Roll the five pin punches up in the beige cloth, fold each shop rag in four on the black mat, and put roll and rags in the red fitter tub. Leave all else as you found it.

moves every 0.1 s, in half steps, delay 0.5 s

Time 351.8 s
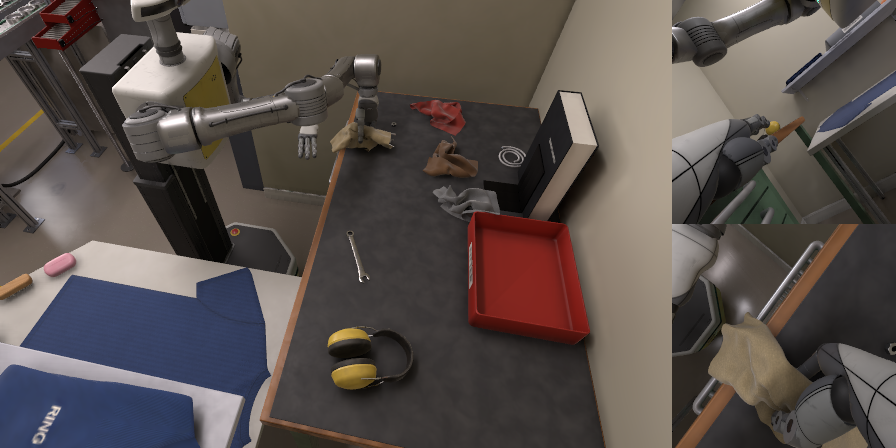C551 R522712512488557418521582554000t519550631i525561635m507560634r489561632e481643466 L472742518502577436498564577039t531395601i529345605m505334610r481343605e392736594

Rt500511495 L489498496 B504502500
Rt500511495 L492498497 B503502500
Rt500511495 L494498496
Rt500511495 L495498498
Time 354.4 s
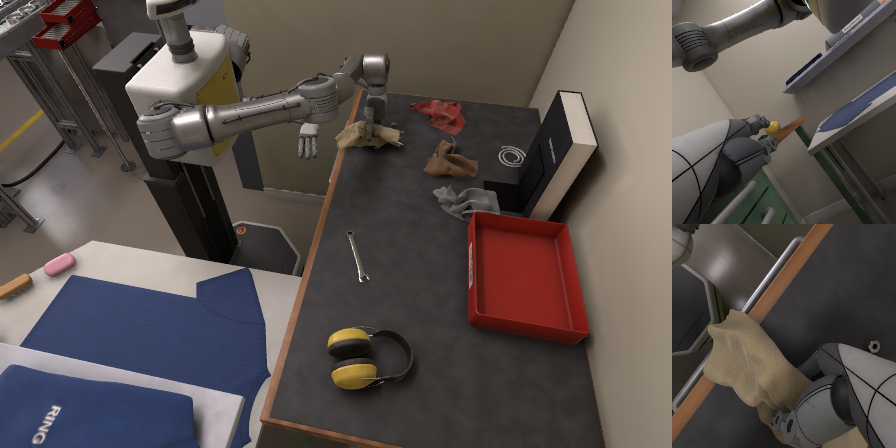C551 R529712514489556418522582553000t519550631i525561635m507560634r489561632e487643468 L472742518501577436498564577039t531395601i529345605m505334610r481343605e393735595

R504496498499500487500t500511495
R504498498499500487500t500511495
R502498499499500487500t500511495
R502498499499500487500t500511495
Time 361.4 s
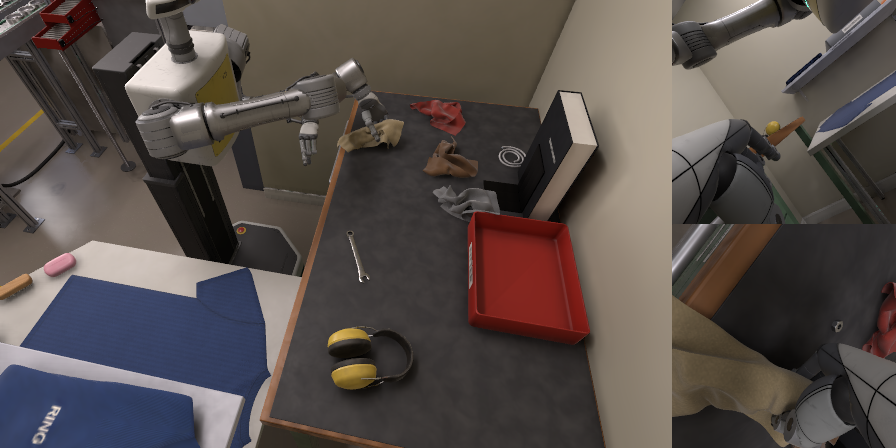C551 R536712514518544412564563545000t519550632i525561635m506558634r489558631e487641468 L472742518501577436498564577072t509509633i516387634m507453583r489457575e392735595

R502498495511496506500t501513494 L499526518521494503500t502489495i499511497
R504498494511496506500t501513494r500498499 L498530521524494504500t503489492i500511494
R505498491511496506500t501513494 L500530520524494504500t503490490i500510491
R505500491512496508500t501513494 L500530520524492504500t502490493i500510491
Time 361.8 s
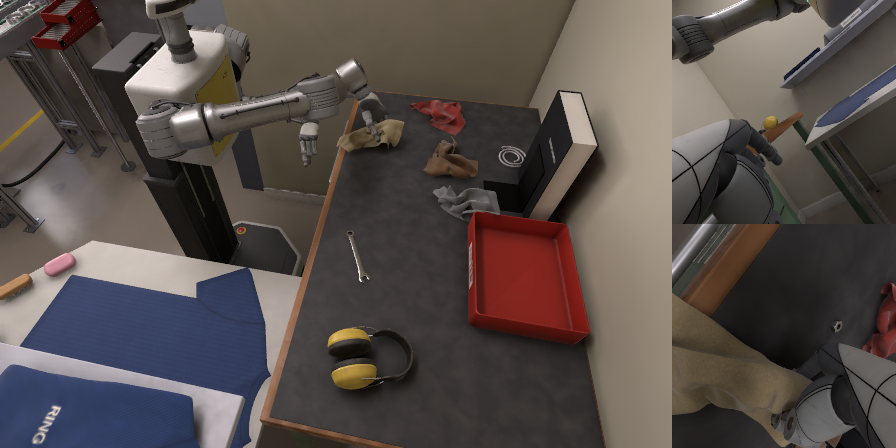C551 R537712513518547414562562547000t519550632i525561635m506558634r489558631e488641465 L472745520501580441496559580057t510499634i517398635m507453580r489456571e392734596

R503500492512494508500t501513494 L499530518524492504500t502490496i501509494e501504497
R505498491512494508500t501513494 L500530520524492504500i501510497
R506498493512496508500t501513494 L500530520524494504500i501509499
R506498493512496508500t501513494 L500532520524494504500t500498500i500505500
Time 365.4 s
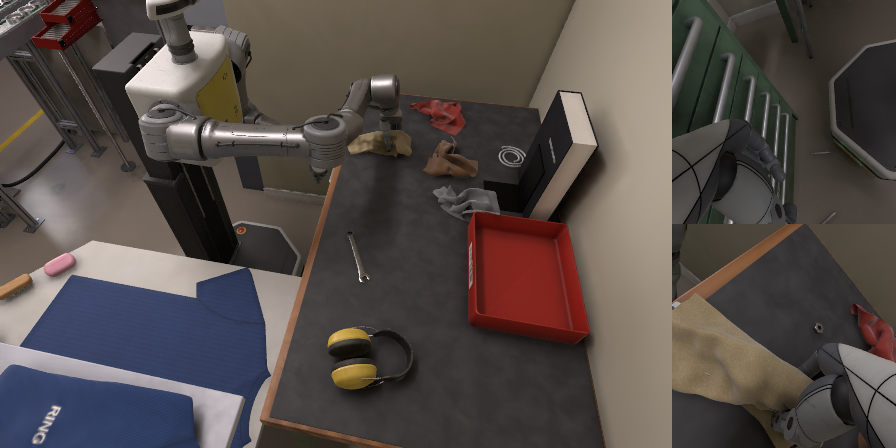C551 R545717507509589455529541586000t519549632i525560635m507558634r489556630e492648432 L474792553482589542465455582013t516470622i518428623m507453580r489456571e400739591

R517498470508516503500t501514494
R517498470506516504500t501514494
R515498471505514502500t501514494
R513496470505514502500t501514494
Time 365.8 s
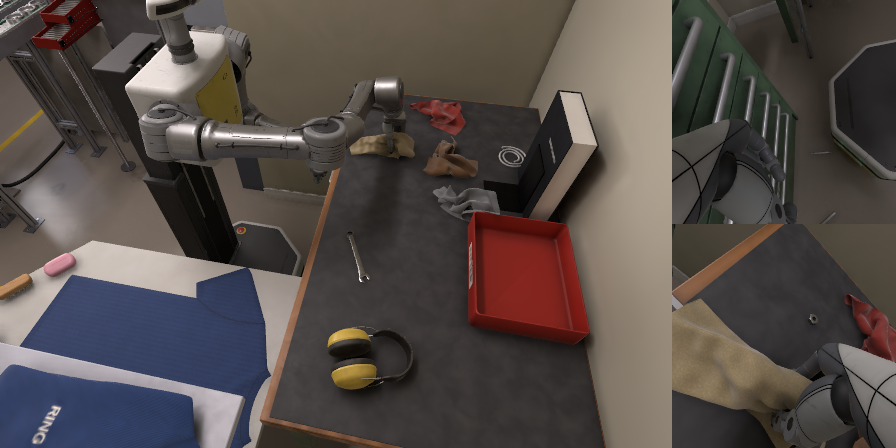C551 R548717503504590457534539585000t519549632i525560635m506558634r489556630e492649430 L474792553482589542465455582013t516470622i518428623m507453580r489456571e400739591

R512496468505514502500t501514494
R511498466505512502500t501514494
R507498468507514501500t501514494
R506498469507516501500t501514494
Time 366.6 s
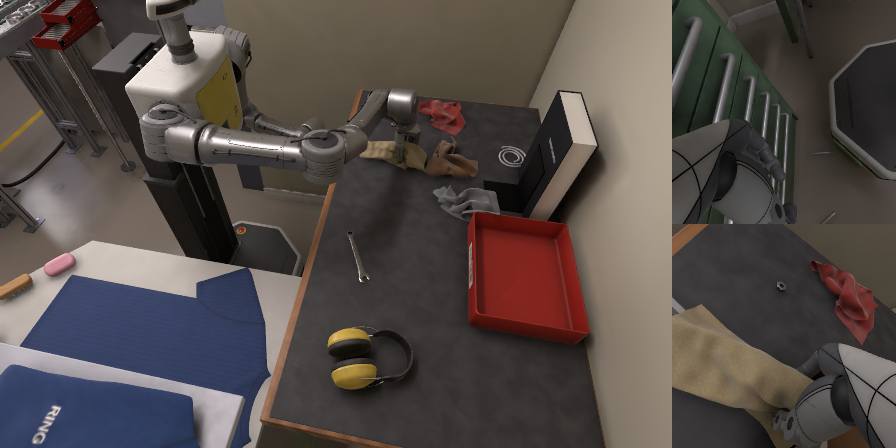C551 R555717490491594467552533579000t519549632i525560635m506558634r489556630e491651420 L474792553482589542465455582013t516470622i518428623m507453580r489456571e400739591

R501498464506516499500t501514494
R502498466506514499500t501514494
R502498466506514499500t501514494
R502498466506516499500t501514494
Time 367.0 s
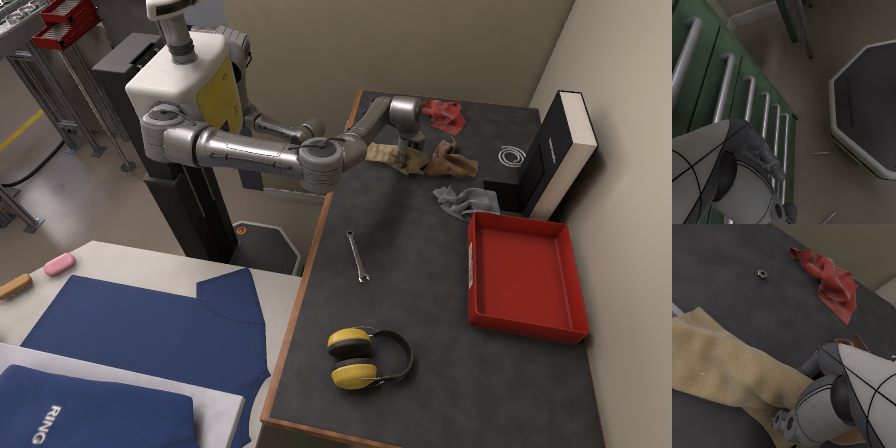C551 R556717484487595473561529573000t519549632i525560635m506558634r489556630e489652414 L474792553482589542465455582013t516470622i518428623m507453580r489456571e400739591

R501498464505516498500t501514494
R501498464504514500500t501514494
R501498464504514500500t501514494
R502498466506514499500t501514494
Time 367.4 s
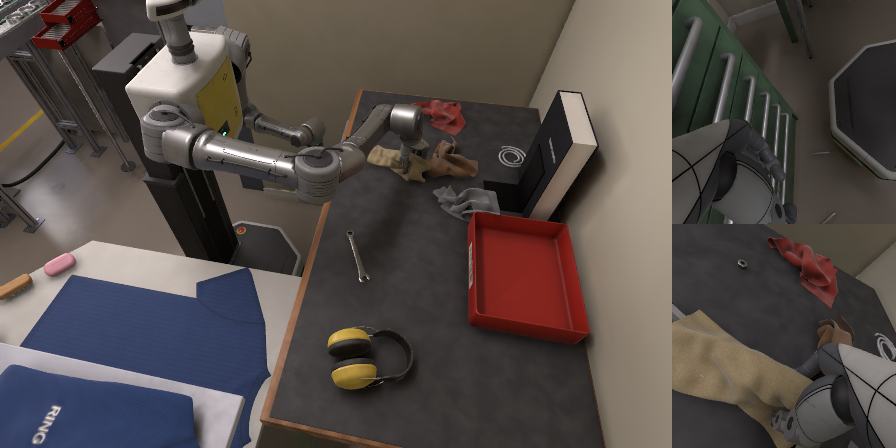C551 R557717478485596478568526568000t519549632i525560635m506558634r489556630e487653407 L474792553482589542465455582013t516470622i518428623m507453580r489456571e400739591

R501498469506514499500t501514494
R499498474504512500500t501514494
R498498481502508499500t501514494
R499498487502506499500t501514494e497494493
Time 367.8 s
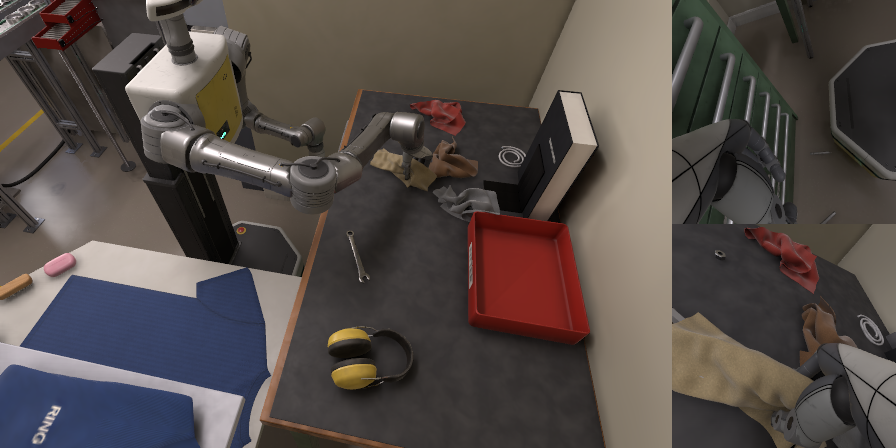C551 R558717470484597483576523561000t519550632i525560635m506558634r489556630e485654401 L474792553482589542465455582013t516470622i518428623m507453580r489456571e400739591

Rt501514494e499496498
R498498496t501514494
Rt501514494
Rt501514494
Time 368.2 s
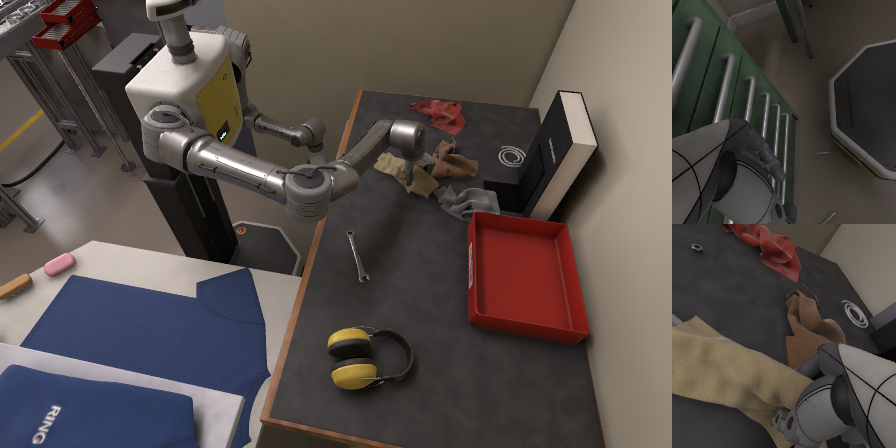C551 R558717465483598488581521555000t519550632i525560635m506558634r489556630e482655396 L474792553482589542465455582013t516470622i518428623m507453580r489456571e400739591

Rt501514494
Rt501514494
R497496499t501514494
R497492499t501514494
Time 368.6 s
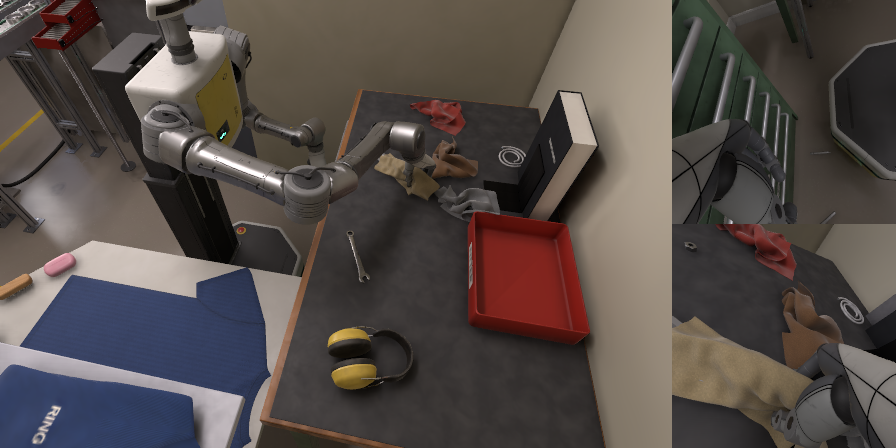C551 R558717464483598489582521554000t519550632i525560635m506558634r489556630e482654395 L474792553482589542465455582013t516470622i518428623m507453580r489456571e400739591

R496488500501500497500t501514494
R495484502t501514494
R493482503501502497500t501514494
R493476503503502497500t501514494
R490472502503502497500t501514494
R490470502503502497500t501514494
R492470502503502497500t501514494
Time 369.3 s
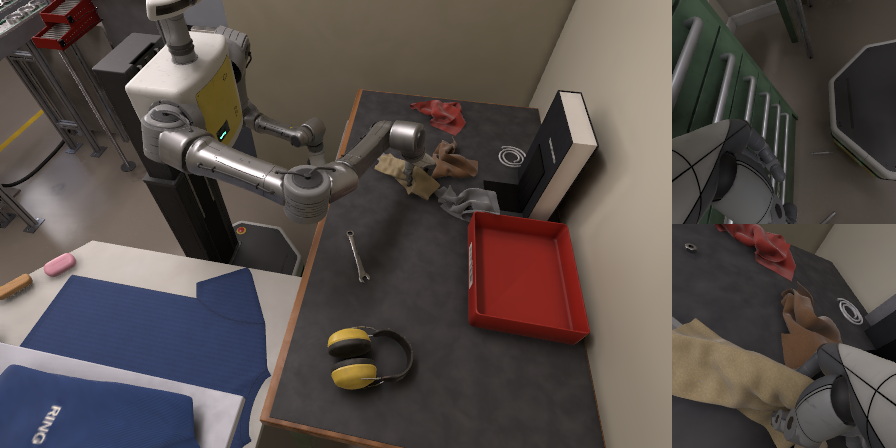C551 R558716464483598489582520554000t519550632i525560635m506558634r489556630e482653394 L474792553482589542465455582013t516470622i518428623m507453580r489456571e400739591

R493472503503502497500t501514494
R491472504503502497500t501514494
R491472504503502497500t501514493
R492470502503502497500t501514493
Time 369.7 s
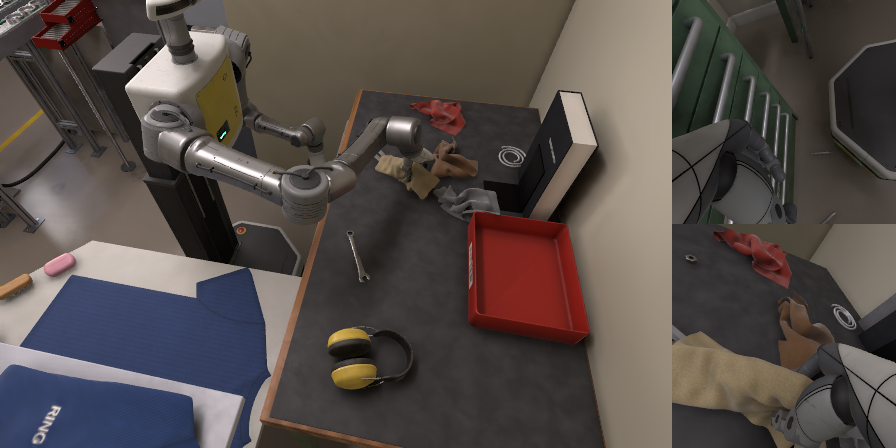C551 R557711465486599490583517553000t519550632i525560635m506558634r489556630e481651392 L474792553482589542465455582013t516470622i518428623m507453580r489456571e400739591

R492470502503502497500t501514494
R492472502503502497500t501514494
R492474502503502497500t501514494
R491472500503502497500t501514494e496486491
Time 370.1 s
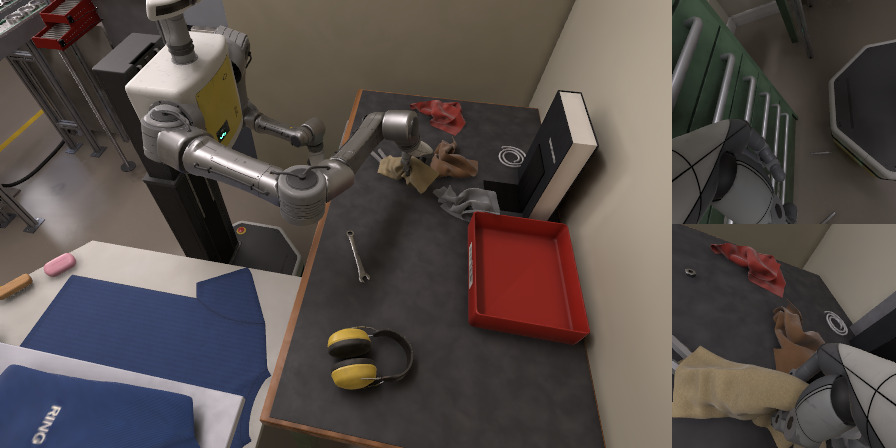C551 R555706466488599493584514552000t519550632i525560635m506558634r489556630e480649390 L474792553482589542465455582013t516470622i518428623m507453580r489456571e400739591

R493470499503502497500t501514494e496484491
R491472500503504497500t501514494e496486495
R491474500501506497500t501514494 Le504508498
R493470499501504497500t501514494
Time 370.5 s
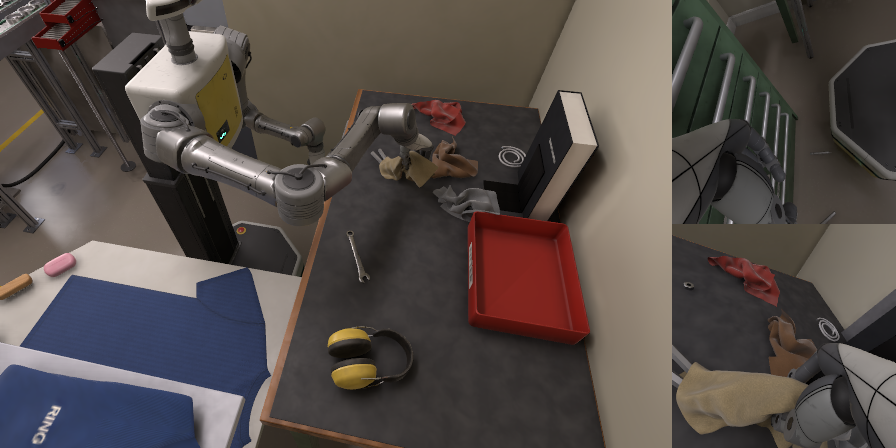C551 R554700467491599495585510551000t519550632i525560635m506558634r489556630e479647389 L474792553482589542465455582013t516470622i518428623m507453580r489456571e400739591

R495468498503504497500t501514494
R492474497501506497500t501514494
R492472497501504497500t501514494
R493472499501504497500t501514494
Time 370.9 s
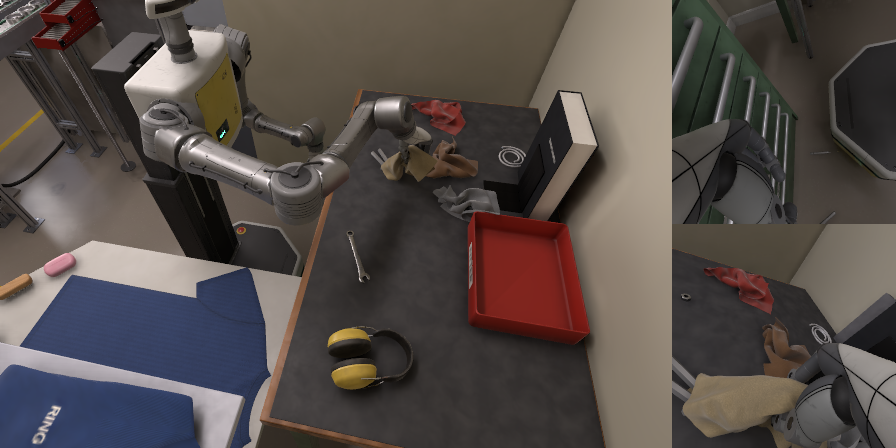C551 R553694467494600497587507548000t519550632i525560635m506558634r489556630e478644387 L474792553482589542465455582013t516470622i518428623m507453580r489456571e400740591

R494472496501504497500t501514494
R494470496501504497500t501514494
R492472497503506497500t501514494
R492474497t501514494
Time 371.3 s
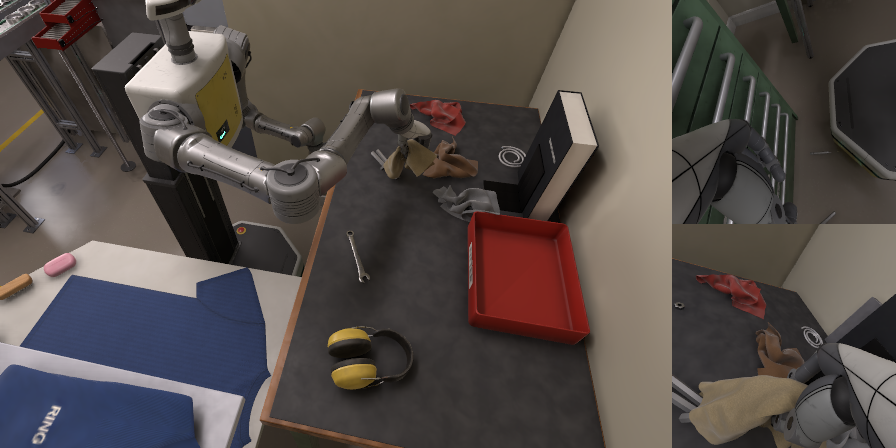C551 R552688467496600498589505546000t519550632i525560635m506558634r489556630e477641385 L474792553482589542465455582013t516470622i518428623m507453580r489456571e400739591

R494476496501504497500t501514494
R497480497t501514494
R497484499501502497500t501514494
R497488499t501514494
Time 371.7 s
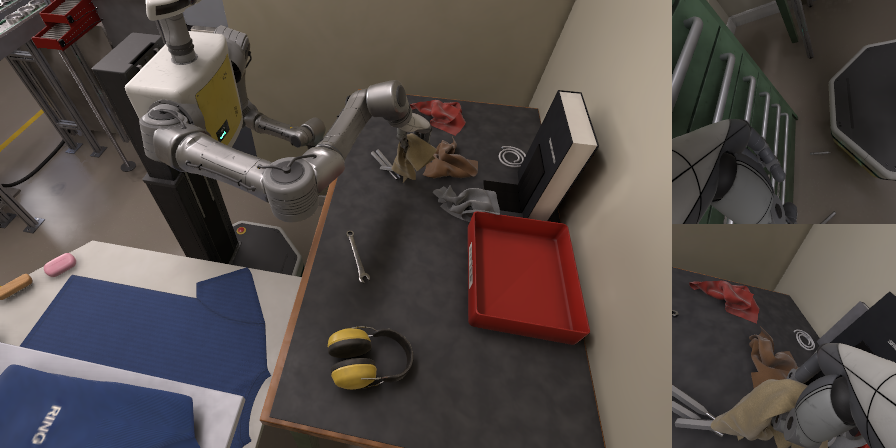C551 R551682466498600499591502542000t519550632i525560635m506558634r489556630e476638384 L474792553482589542465455582013t516470622i518428623m507453580r489456571e400739591

Rt501514494
Rt501514494
Rt501514494
Rt501514494
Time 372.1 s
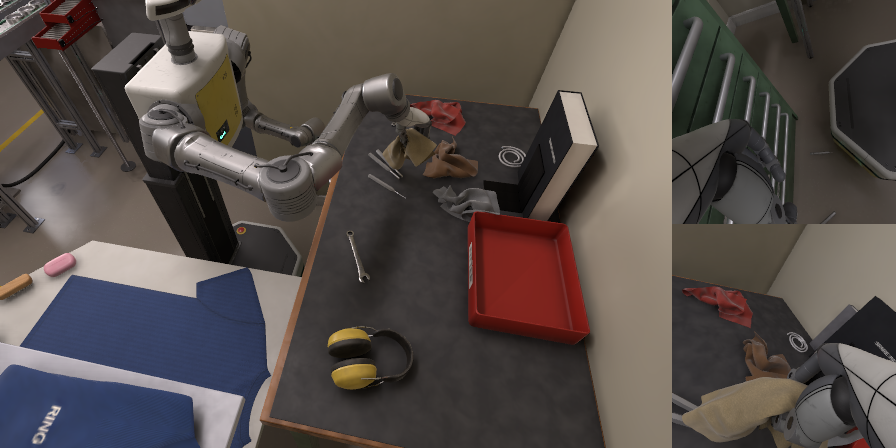C551 R551678466499600500591501540000t519550632i525560635m506558634r489556630e475636383 L474792553482589542465455582013t516470622i518428623m507453580r489456571e400739591

Rt501514494
Rt501514494
Rt501514494
Rt501514494
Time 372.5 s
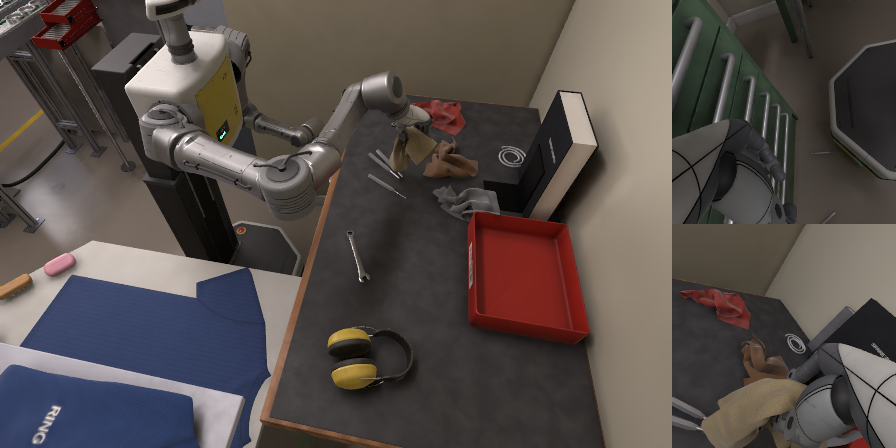C551 R551677466500600500592500540000t519550632i525560635m506558634r489556630e475636383 L474792553482589542465455582013t516470622i518428623m507453580r489456571e400739591

Rt501514494
Rt501514494
Rt501514494
Rt501514494
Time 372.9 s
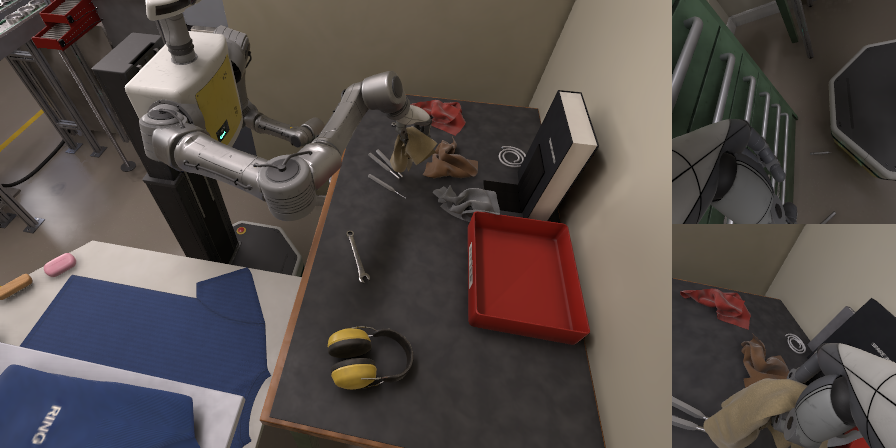C551 R551677466500600500592500540000t519550632i525560635m506558634r489556630e475636383 L474792553482589542465455582013t516470622i518428623m507453580r489456571e400739591

Rt501514494
Rt501514494
Rt501514494
Rt501514494
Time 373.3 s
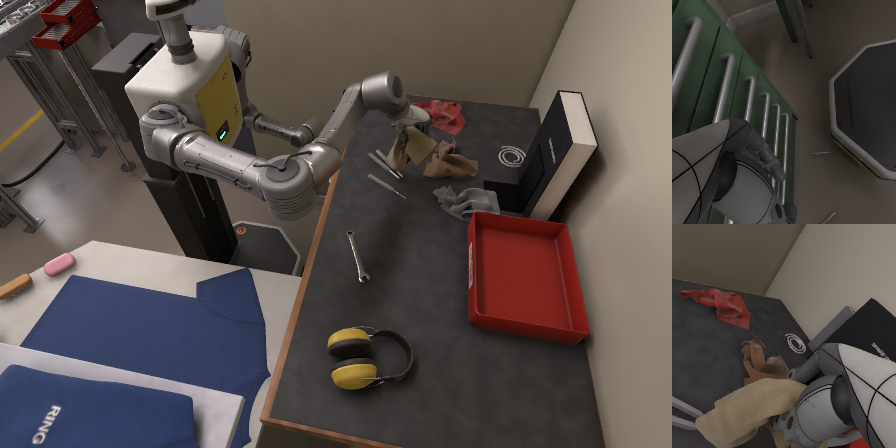C551 R551677466500600500592500540000t519550632i525560635m506558634r489556630e475636383 L474792553482589542465455582013t516470622i518428623m507453580r489456571e400739591

Rt501514494 B497500500
Rt501514494 B486500500
Rt501514494 B470499500
Rt501514494 B456499500
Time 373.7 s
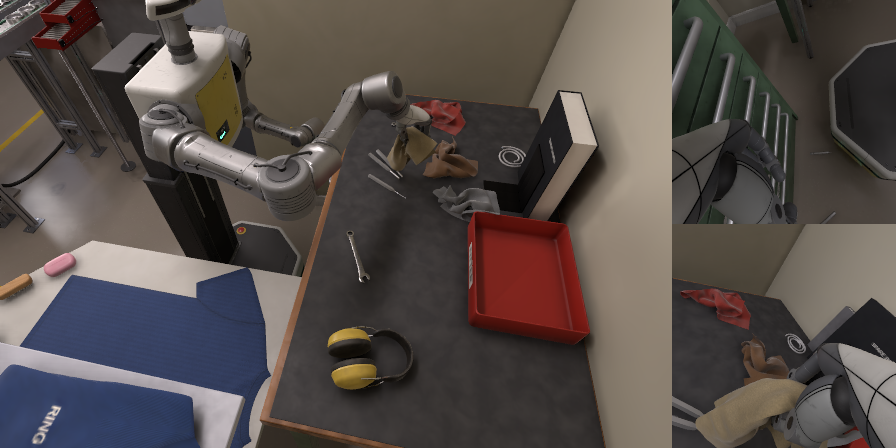C551 R551677466500600500592500540000t519550632i525560635m506558634r489556630e475636383 L474792553482589542465455582013t516470622i518428623m507453580r489456571e400739591

Rt501514494 B449499500
Rt501514494 B448499500
Rt501514494 B454499500
Rt501514494 L506502499 B466500500
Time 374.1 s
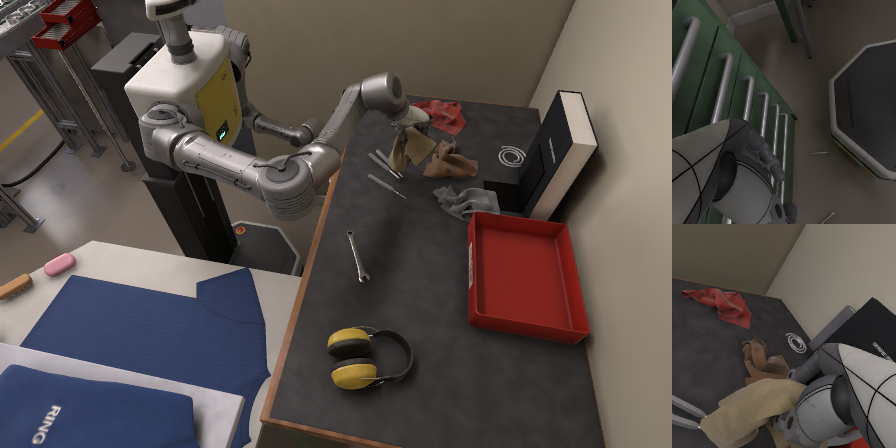C551 R548678466499600500592501540000t519550632i525560635m506558634r489556630e468636384 L471792553481589542465454582013t516470622i518428623m507453580r489456571e393739592

Rt501514494 B481500500
R504502498t501514494
Rt501514494
Rt501514494
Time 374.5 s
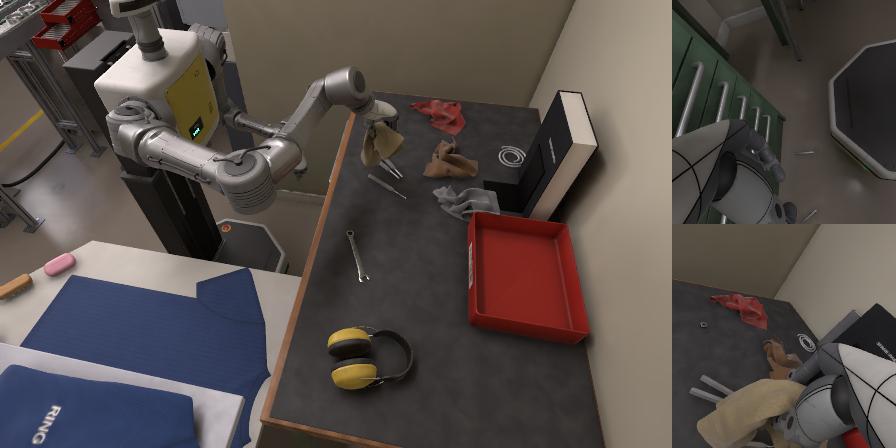C551 R524676471501600500592499540000t519550632i525560635m506558634r489556630e448636389 L448792558482589542464455582013t516470622i518428623m507453580r489456571e373739596

Rt501514494
Rt501514494
Rt501514494
Rt501514494
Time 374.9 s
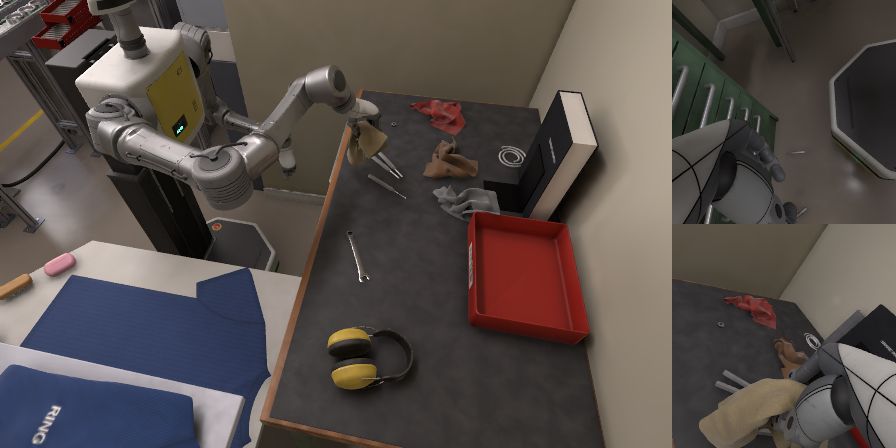C551 R519677472500600500592500540000t519550632i525560635m506558634r489556630e443636390 L442792559482589542465455582013t516470622i518428623m507453580r489456571e368739597

Rt501514494
Rt501514494
Rt501514494
Rt501514494
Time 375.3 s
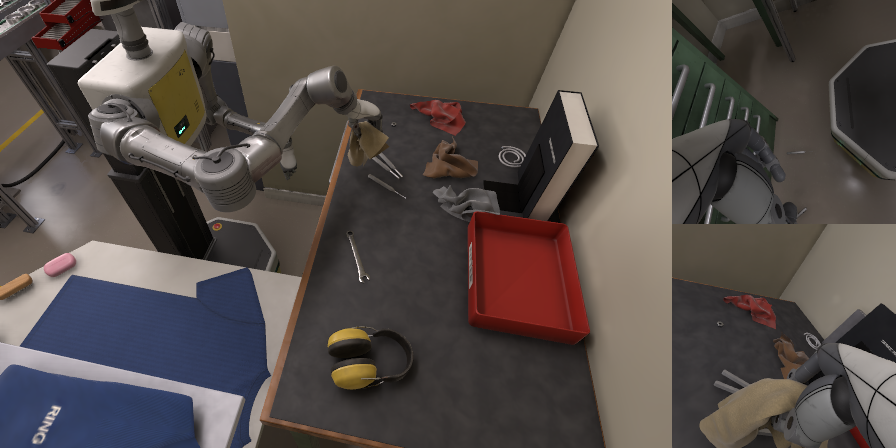C551 R518677472500600500592500540000t519550632i525560635m506558634r489556630e443636390 L442792559482589542465455582013t516470622i518428623m507453580r489456571e368739597

Rt501514494
Rt501514494
Rt501514494
Rt501514494
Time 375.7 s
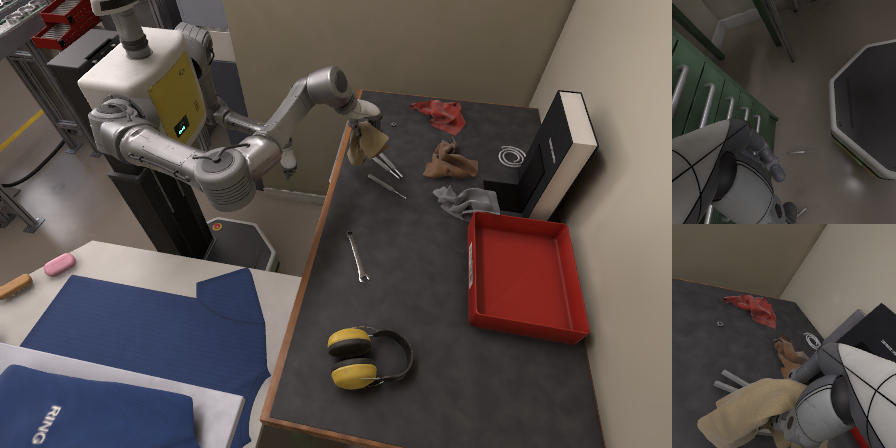C551 R519677472500600500592500540000t519550632i525560635m506558634r489556630e443636390 L442792559482589542465455582013t516470622i518428623m507453580r489456571e368739597

Rt501514494
Rt501514494
Rt501514494
Rt501514494
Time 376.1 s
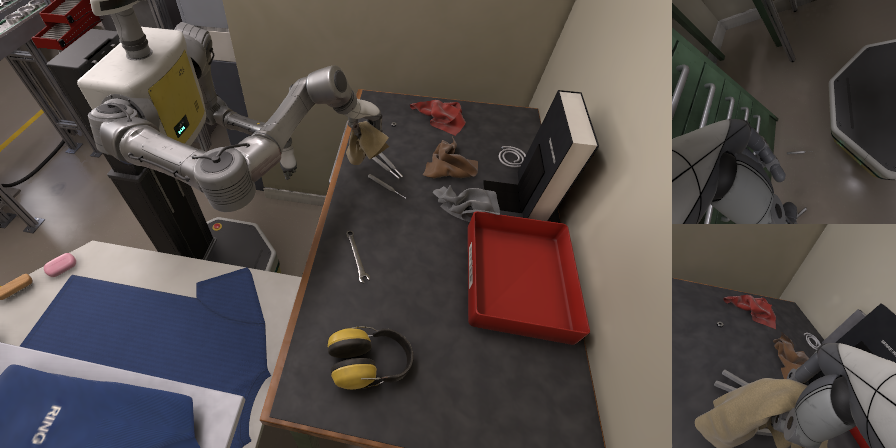C551 R519677472500600500592500540000t519550632i525560635m506558634r489556630e443636390 L442792559482589542465455582013t516470622i518428623m507453580r489456571e368739597

Rt501514494
Rt501514494
Rt501514494
Rt501514494
